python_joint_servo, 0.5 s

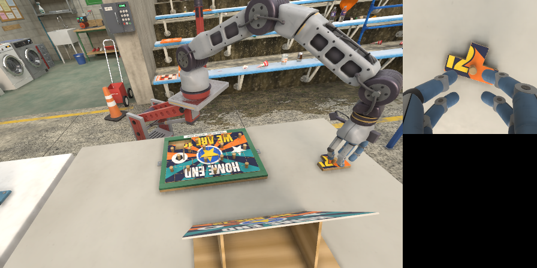R joints 12 60 61 1 59 -71, 991 -155 859, -1 1 -100, 53 85 0, 34, tips 18 -25 147, 18 25 147, -18 25 146, -18 -25 146. Torso joints 414. Base. Camera 872 -768 1335, -48 63 -61, 83 55 -8
arm.servo_j([0.217, 1.049, 1.064, 0.009, 1.037, -1.240])
arm.gripper.move(0.034)
arm.move_thumb(0.018, -0.025, 0.147)
arm.move_index(0.018, 0.025, 0.147)
arm.move_middle(-0.018, 0.025, 0.146)
arm.move_ring(-0.018, -0.025, 0.146)
torso.move(0.414)
base.move(0.000, 0.000, 0.000)

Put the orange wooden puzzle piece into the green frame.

arm.servo_j([0.211, 1.074, 1.065, 0.010, 1.010, -1.225])
arm.gripper.move(0.021)
arm.move_thumb(0.018, -0.017, 0.147)
arm.move_index(0.018, 0.018, 0.147)
arm.move_middle(-0.018, 0.019, 0.147)
arm.move_ring(-0.018, -0.019, 0.147)
